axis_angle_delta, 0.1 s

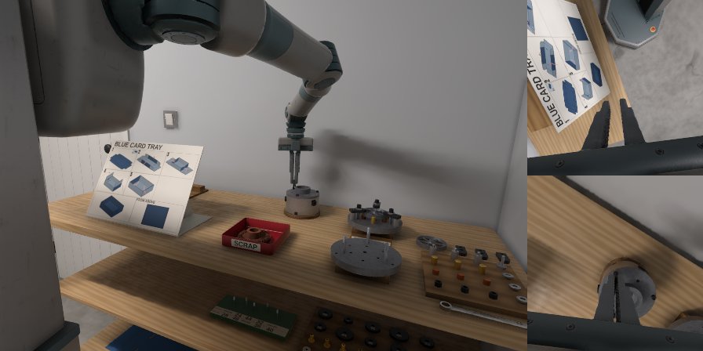R 768 -307 121, 1 0 -100, 21 -98 0, 4. L 425 360 368, 0 0 -100, -93 37 0, 19. Base. Camera -370 -477 390, 95 24 -21, 25 -97 1

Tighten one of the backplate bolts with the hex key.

right position: 0.0 0.2 0.0; rotation: 0.00 0.01 -1.00 12.0; gripper: 0.0
left position: 0.0 0.0 0.0; rotation: 0.99 0.16 0.05 0.1
